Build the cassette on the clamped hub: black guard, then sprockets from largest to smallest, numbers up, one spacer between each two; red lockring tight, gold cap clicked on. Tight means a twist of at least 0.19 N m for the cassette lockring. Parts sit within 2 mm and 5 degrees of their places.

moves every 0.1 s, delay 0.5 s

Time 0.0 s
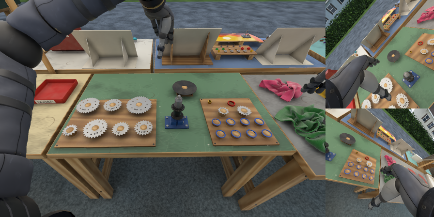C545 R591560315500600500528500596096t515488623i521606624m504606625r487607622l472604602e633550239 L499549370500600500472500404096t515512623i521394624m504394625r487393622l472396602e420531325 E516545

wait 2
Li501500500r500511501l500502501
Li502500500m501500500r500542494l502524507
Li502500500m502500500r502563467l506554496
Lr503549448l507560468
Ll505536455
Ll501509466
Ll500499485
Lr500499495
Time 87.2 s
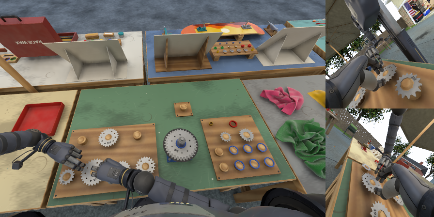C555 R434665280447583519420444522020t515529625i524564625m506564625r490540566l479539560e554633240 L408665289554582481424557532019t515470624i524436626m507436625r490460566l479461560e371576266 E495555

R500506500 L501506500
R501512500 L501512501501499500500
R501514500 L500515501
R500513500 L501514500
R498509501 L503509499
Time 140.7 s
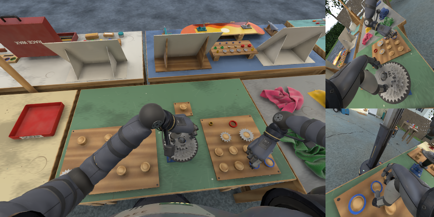C555 R603671294512597477419496442031t516516607i516579607m506544574r490540566l478539560e628577263 L516636309502600501405502470057t515488625i523417626m507414626r490457556l478458551e433625266 E495555

R499507500t500503499i500496500 L500504500
R500503500t500505499i500495500 L500503500
R500501500i500495500 L500503499
Rt501504500i501496500 L500504499
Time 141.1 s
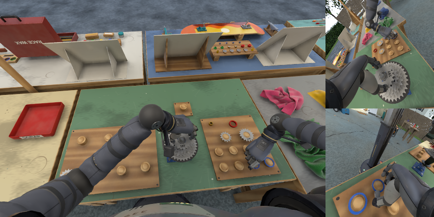C555 R604677294513597477419497442031t516516607i516579607m506544574r490540566l478539560e626581265 L516638309502600501405502470057t515488625i523417626m507414626r490457556l478458551e432625265 E495555

Rt500501500i500498500 L500504500
R500500500t500503500i501497499m500500498r500500498l500501498 L500505500
R500500500m500500497r500500497l501501498 L500506500
R500499500t500504499i500496499m500500497l501501497 L500504500t501489499i500503500
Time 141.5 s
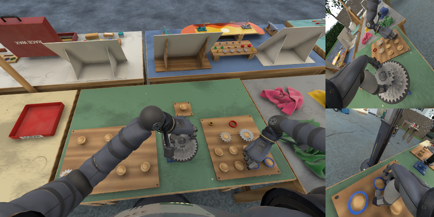C555 R604678294513597477419497442025t516519606i516575607m506544574r490540566l478539560e626582265 L516639309502600501405502470057t515488625i523417626m507414626r490457556l478458551e432626265 E495555

Rm500500497r500501498 L500502500t501490499m500507499
R500499501i500496499 Lt500494500i500501500m500505499r500501502l500501501
R500498501t501504499i501495499m500500498r500501498l500500499 Lt500501500i500498500m500501500r500503504l501502505
Rt501505499i501494498m500500498l500500498 Lt500506500i500495500m500498500r500502508
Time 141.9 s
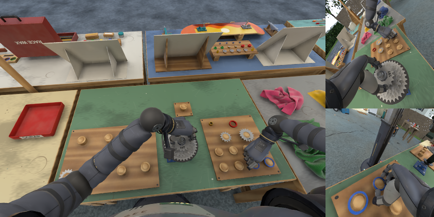C555 R604678294513597477419497442025t516519607i517574607m507544572r490540564l479539558e626582265 L516641309502600501405502470057t515488625i523417626m507414626r490457556l478458551e432626264 E495555

Lt500506500r500501507l500501503
Rt500507499i501493498m500500498r499500498l500501498 L499494500l500500502
L499488500r500500502
Rt500508498i501492498m500501498r500501498l500501498 L500482500l500500502
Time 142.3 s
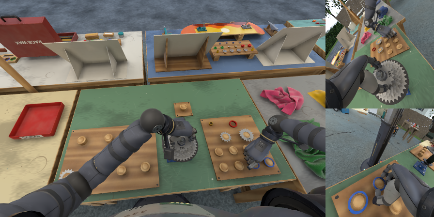C555 R604677295513597477419497442024t516520606i516574608m507544569r490541562l479540556e626582265 L516642309502600501405502470057t515488625i524417626m507414626r490459558l478459553e432626263 E495555

Rt500510497i501490497m500501498r500501498 L500478500r500500501
L500480500l500500502
Ri502489496m500500498r500501498l500500499 L500485500
L500491500l500501501
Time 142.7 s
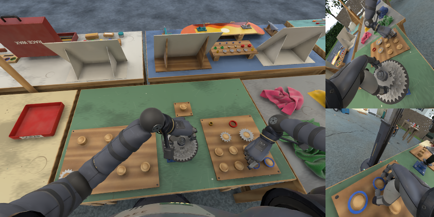C555 R604677295513597477419497442024t517520607i516574608m507544567r490541559l478541554e626582265 L516639309502600501405502470066t515494625i524412626m507413626r490460565l479460557e432626264 E495555

L500497500
hold
Ll501500500
R499498500i501490497m500500499l500501499 L498500499t500498500i500502500m500504500
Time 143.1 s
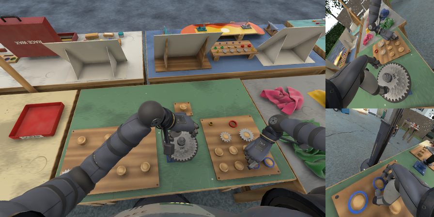C555 R604677295513597477419497442025t516520607i516574608m507545564r490543557l478541552e626582265 L516631309502600502405502470066t515494625i524412626m507413626r490460566l478460559e434624268 E495555

R499492500t501508498i501491497 L490500497500501500500t500492500i500508500m500505500
R499484500t501507498i501492497 L479500495500502500500t500497500i500503500m500505500
R494474500 L467500492500503500500t500498500i500503500m500505500e469499491
R485467502499500500500t500506499i501493498 L458501490500504500500t500498500i500503500e461498487
R471469504i501494498 L453503489499504499500e457497481
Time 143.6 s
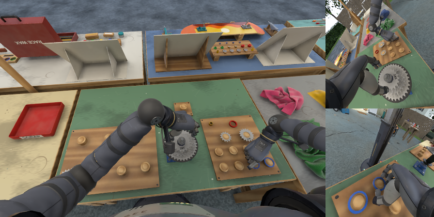C555 R603677294513597477419497442025t516520607i516574608m507545563r490543556l478541551e626582265 L516630309502600501405502470065t515494625i524413626m507413626r490460566l479461559e434624268 E495555

R458475507 L451505489499504500500t500497500
R454477508 L451507489500504500500t500498499i500502499m500502499r500500499
R453477508500500501500 L452509489500504500500i500500499m500500499r499500500
R453478507t501505498 L453512489499505500500i500499500m500499500r499500500
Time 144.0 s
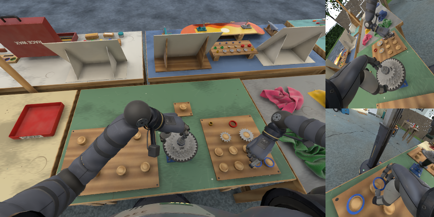C555 R600666295513597477419497442025t517520607i516574608m507545563r490543556l478542551e628576263 L502631305502600502403502474055t515489625i524419626m507420626r490460566l479461559e421624264 E495555

R453478507e491508517 L453513489499505500500r500500501
R454478508e489508519 L452514489500504500500r501500500
R454478508t500505499 L453514489500504500500
R453478507500500501500 L453514489499504501500
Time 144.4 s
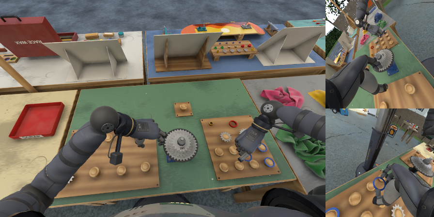C555 R581655298513597477419497442025t516520607i516574608m507545563r490543556l478542551e628576266 L481633300503600501402503480049t515486624i523422625m507422625r490460566l479461559e402620251 E495555

R453478507l501500501 L453514489499504501500
R453478508 L453514490500504500500
R453480508499500501500 L453514490500504500500
R455485508 L452514489500504500500
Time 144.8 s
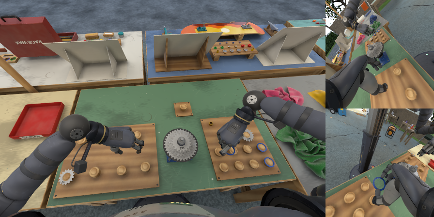C555 R557644302512597477419497442025t517520607i516574608m507545563r490543556l478542551e623581274 L457640294503600501401503488050t515486624i524420626m507420625r490460566l479461559e385611236 E495555

R457490507 L452514489500504500500
R462494506e475507522 L453514489500505501500e489477484
R469498505 L454514489500505501500
R476501504 L454513489499504500500
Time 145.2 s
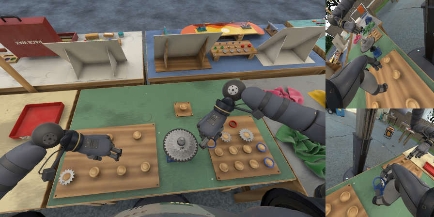C555 R539636305512597477419496442025t517520607i516574608m507545563r490543556l478542551e612587286 L439646290503600501400503493050t515486624i524420626m507420625r491460566l479461559e373597224 E495555

R483504503 L454513489499504500500
R491510501 L457513489500504501500
R496516500501500501500 L463512491500504501500
R500516500 L471512493
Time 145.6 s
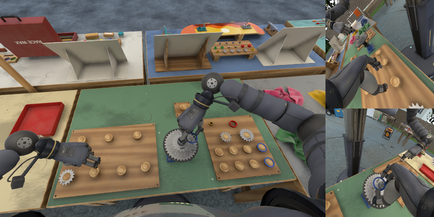C555 R520633308511596476419495442025t517520607i516574608m507545563r490543556l478542551e601590295 L415652285503600500400503501050t515486624i524420626m507420625r491460566l479461559e368585217 E495555

R501512500 L479513495
R501507500 L489513497500501500500e504509500
R500502500 L496511499
L499507500
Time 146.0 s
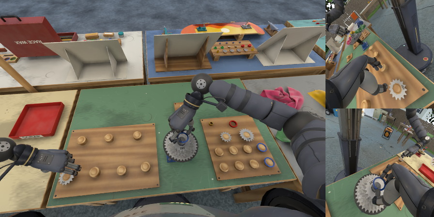C555 R517637308511597477419495441025t517520607i516574608m507545563r490543556l478542551e597593297 L399657281504600500400504506050t515486624i524420626m507420625r491460566l479461559e366580214 E495555

hold
hold
hold
R500501500
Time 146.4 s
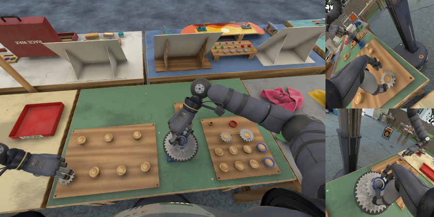C555 R517641308511597477419495442025t517520607i516574608m507545563r490543556l478542551e596595296 L393663279504600500400504507050t515486624i524420626m507420625r491460566l479461559e367583214 E495555

R500502500
R500503500
R500504500
R500505499
R500504499
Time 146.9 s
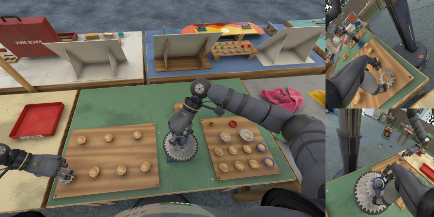C555 R517641308511597477419495442025t517520607i516574608m507545563r490543556l478542551e596595296 L393664279504600500400503507050t515486624i524420626m507420625r491460566l479461559e367584214 E495555

R500504500
R500504500
R500503500
R500502500
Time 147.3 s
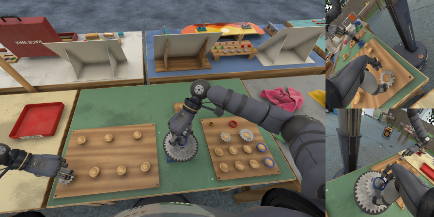C555 R517643308511597477419495442025t517520607i516574608m507545563r490543556l478542551e596595296 L393664279503600500400503507050t515486624i524420626m507420625r491460566l479461559e368584214 E495555

R500502500
Rt499504499i501496499m500500501
R500501500t500501500i500499500m500500501
Rt500499500i500501500m500500499
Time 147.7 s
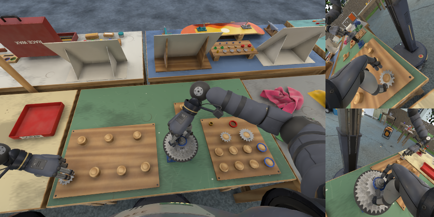C555 R517644308511597477419495442025t517520607i516574608m507545563r490543556l478542551e596596295 L393664279503600500400503507050t515486624i524420626m507420625r491460566l479461559e367584214 E495555

Rt499498500i500502500m500500499
Rt499496501i499504500
Ri499504500m500499505r500498503l500498503
Rt500498500m500499506r500499503l500499503
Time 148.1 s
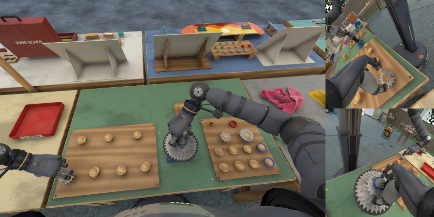C555 R517645308511597477419495442025t516520607i517574608m507545563r490543556l478542551e595596295 L393664279503600500400503507050t515486624i524420626m507420625r491460566l479461559e367584214 E495555

Rm500500506r500498506l500499504
Rm500500506r500499505l500500503
Rm500500505r500500503l500500503
R500499500m500500504r500500502
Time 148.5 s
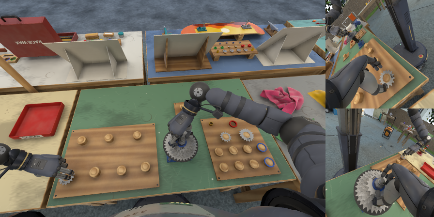C555 R517645308511597477419495442030t516516607i516577608m507544564r490542557l478541552e595596295 L393664279503600500400503507050t515486624i524420626m507420625r491460566l479461559e368584214 E495555

R500493500r500500502
R500485500l500499501
R500477500r500500502
R500473500
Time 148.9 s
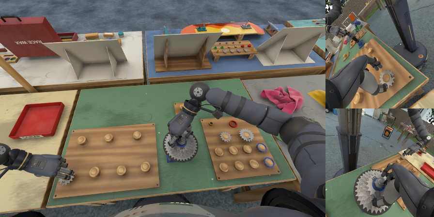C555 R517645308511597477419495442031t516516607i516579608m507544572r490541563l478541557e595596295 L393664279504600500400503507050t515486624i524420626m507420625r491460566l479461559e368584214 E495555

R500475500l501500501
R500481499l501499501
R501490500
hold
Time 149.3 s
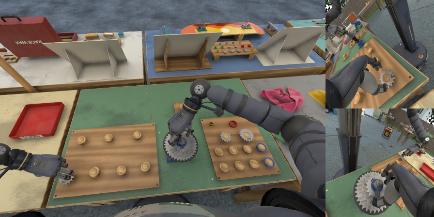C555 R516637308510597477419495442031t516516607i516579608m507544574r490541566l478540558e596594296 L393664279504600500400503507050t515486624i524420626m507420625r491460566l479461559e367584214 E495555

R500500500
hold
hold
Rt501498503i500503505m499500504
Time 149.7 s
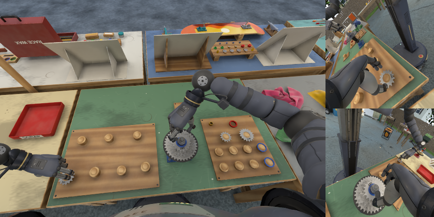C555 R517630308511597477419495442031t516516607i516579608m507544574r490541566l479539559e597591298 L393664279504600500400504507050t515486624i524420626m507420625r491460566l479461559e368584214 E495555

Rt503491512i502512514m499502521
Rt499483516i505522515m498522542
Rt498478511i507521508m500555543
Rt499482504i505509503m501552526
Ri503501501m502534508
Rt499496499i502501500m501516500
hold
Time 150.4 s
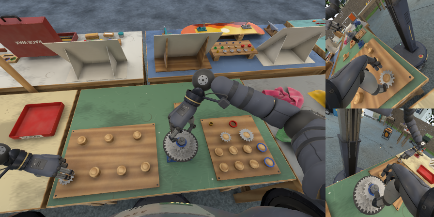C555 R517630308511597477419495442042t518509616i516589620m506544590r490541566l479539559e597591298 L393664279504600500400503507050t515486624i524420626m507420625r491460566l479461559e368584214 E495555

hold
Ri500503499
hold
R504499501500501500500t500512502i500494501m500493500
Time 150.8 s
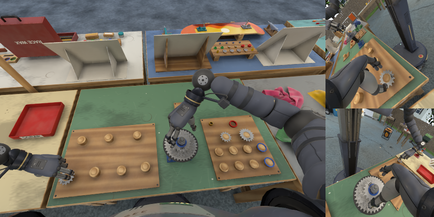C555 R517630308511597477419495442096t516488623i523603625m506600626r490541566l479539559e597591298 L393664279504600500400503507050t515486624i524420626m507420625r491460566l479461559e368584214 E495555

R514499503501503500500t500518502i500488501m500488500
R525501505502505500500i500490500m500488500
R536503508502508501500t500511500i500495498m500488500e530487481
R543505510503510501500t500504500i500493499m500489500
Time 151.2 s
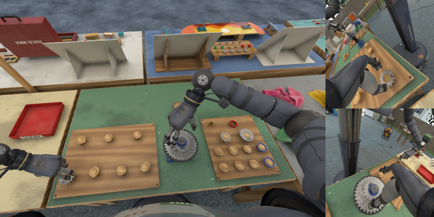C555 R517630308511597477419495442096t515488623i524604625m506606625r490541566l479539559e597591298 L393664279504600500400503507050t515486624i524420626m507420625r491460566l479461559e368584214 E495555

R546508510504510501500t500504500i500496500m500495500
R547511510504510501500i500495500m500496500
R547514510504511500500i500499500m500499500r500500499
R546517510504511500500t500506500i500497500m500497500r500500497l500501498
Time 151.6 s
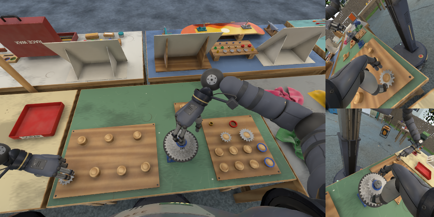C555 R527631311508597478415496448071t515506625i523592626m506592625r490541566l479539559e606588292 L393664279504600500400504507050t515486624i524420626m507420625r491460566l479461559e368584214 E495555

R546518510504511501500t500499500i500499500m500499500r500499500l501500500
R546518511504511501500t500503500i500497500m500497500r500499500
R546518511504510500500t500498500i500499500m501500500r500500501l500500501
R545518510504510500500m500501500
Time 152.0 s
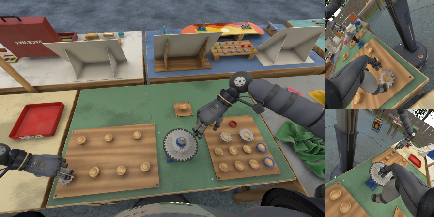C555 R547636316504599484407497463061t515509625i523586625m506585625r490541566l479539559e619582279 L393663279504600500400504507050t515486624i524420626m507420625r491460566l479461559e367584214 E495555

R545519510504511501500
R545518510504511501500
R545518510504511500500e505492491
R543518510504510500500
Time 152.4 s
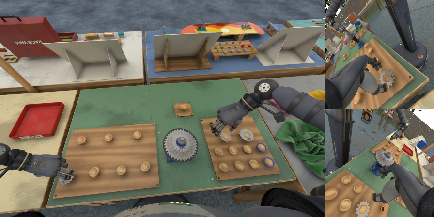C555 R568644321500599489402498478056t515512625i523584625m506582625r490540566l479539559e627576269 L392663279504600500400504507050t515486624i524420626m507420625r491460566l479461559e367584214 E495555

R539516509504509500500
R533516507503508500500
R525516505502505500500
R516515503501502500500
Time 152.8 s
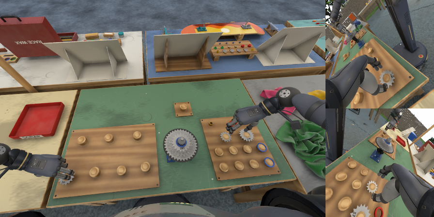C555 R588652326497600495400497495059t515510625i523584625m506584625r490540566l479539559e629573264 L393663279504600500400504507050t515486624i524420626m507420625r491460566l479461559e367584214 E495555

R508513502
R502510501
hold
hold
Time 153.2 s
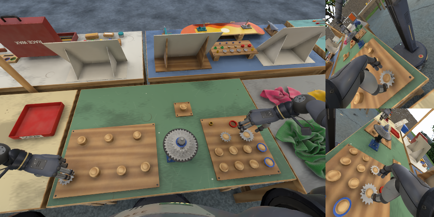C555 R603659329496600500400496507059t515510625i523584625m506584625r490540566l479539559e629575263 L393663279503600500400503507050t515486624i524420626m507420625r491460566l479461559e367584214 E495555

hold
R500505500
R501511500
R501514500
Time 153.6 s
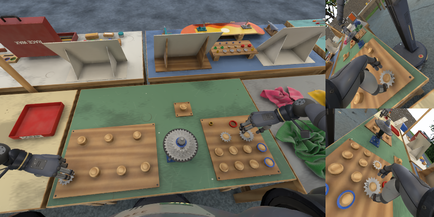C555 R605663330496600500400496507059t515510625i523584625m506584625r490540566l479539559e628578264 L393663279503600500400503507050t515486624i524420626m507420625r491460566l479461559e367584214 E495555

R501513501
R500511500
R500507500
hold
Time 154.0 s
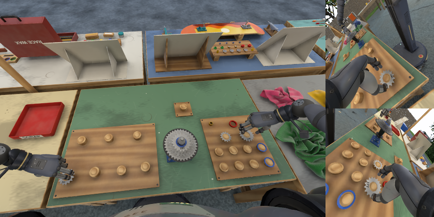C555 R605667330497600500400497507059t515510625i523584625m506584625r490540566l479539559e627579264 L393663279503600500400503507050t515486624i524420626m507420625r491460566l479461559e367584214 E495555

R500501500
Rt500499500i500496500m500496500
Ri500493500m500493500
Rt501506500i500497500m500497500
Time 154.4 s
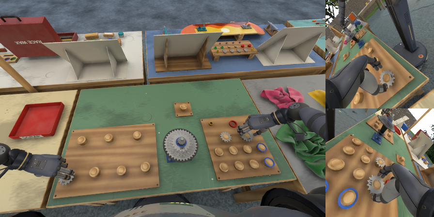C555 R605671330497600500400497507059t515510625i523584625m506584625r490540566l479539559e625583266 L393663279503600500400503507050t515486624i524420626m507420625r491460566l479461559e367584214 E495555

Rt501509499i500501500m500498499r500500498l500500498
Rt501511499i500501500m500497499r500500497
Ri500498500r500500497l501500497
Rt500507500m500494499r500500497
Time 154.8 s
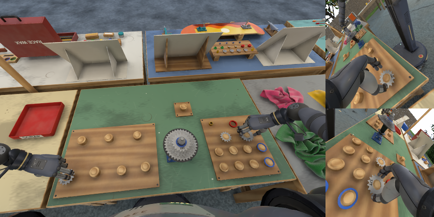C555 R605671330497600500400497507057t515508625i523579625m506582626r490540566l479539559e625583266 L393663279504600500400504507050t515486624i524420626m507420625r491460566l479461559e368584214 E495555

Rt500506500i500497500l500501498
Rt500507500i500497500m500494499r500501498l500501498
R501501500t500509499i500496499m500493499r500501498
Rt500510499r500501498l500501498
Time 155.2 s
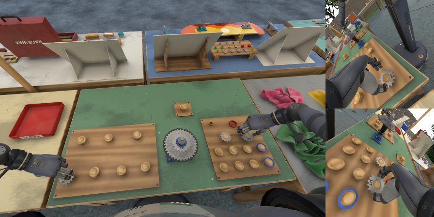C555 R605670330497600500400497507051t515515624i523580625m506583625r490540563l479539557e625583266 L393663279504600500400503507050t515486624i524420626m507420625r491460566l479461559e368584214 E495555

Rt501511498i499495499r499501498
R500500500t501512498m500492498r499501498l500501498
Rt501514498i499494499m500491498r500501498
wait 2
R501493500i499494500r500501498l500500499
R499484499
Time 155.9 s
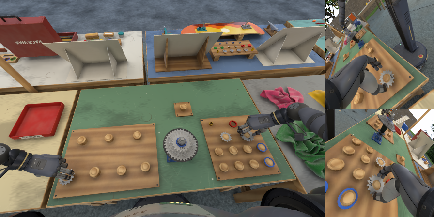C555 R605670330497600500400497507051t515515624i524579625m506582625r490542558l478541553e625583266 L393663279504600500400504507050t515486624i524420626m507420625r491460566l479461559e368584214 E495555

R491476498
R481472495500501500500
R468473492
R458476490500501500500e508479493
R454479489
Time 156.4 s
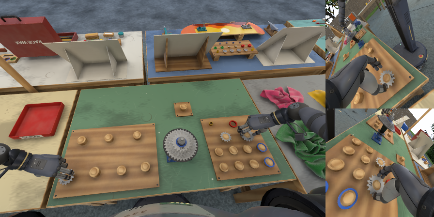C555 R605667330497600500400497507050t515515624i524579625m506582625r490543556l478542551e626580264 L392663279503600500400503507050t515486624i524420626m507420625r491460566l479461559e367584214 E495555

R454479490500501500500 L500500500
R455479489
R455479489500501500500
R454479489
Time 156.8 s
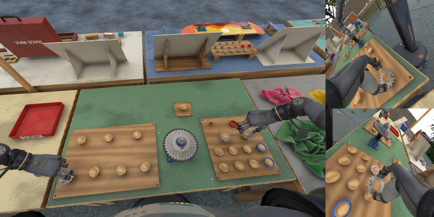C555 R592656327497600500400497508050t515515624i524579625m506582625r490543556l478542551e631571261 L393663279503600500400503507050t515486624i524420626m507420625r491460566l479461559e367584214 E495555

R454478489500501500500
R454479489
R454479489499501501500
R454480489499502501500
